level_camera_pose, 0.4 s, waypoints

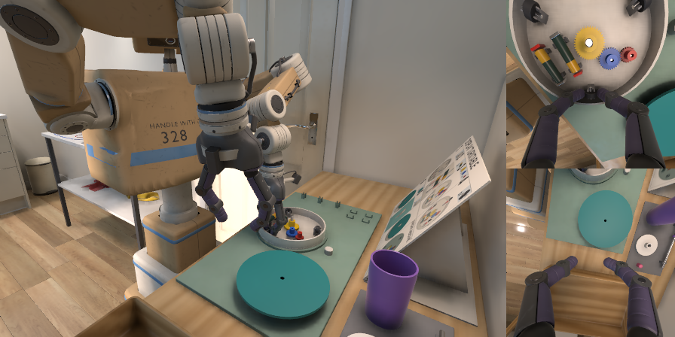R -22 201 361, 9 98 20, 91 1 -42, 40, tips 0 -29 146, 0 28 146. L 46 369 611, 0 100 0, 50 -1 -86, 18, tips 0 18 145, 0 -17 147. Base. Camera 410, 0 32 95, 100 -1 0
R495550340509598520591501458040t500500500i500500500 L512592403500600500550499414018t500500500i500500500 B500500500

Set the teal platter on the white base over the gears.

R503574334505599511591500458040 L512588402499600499553500415041t500511501i500488499
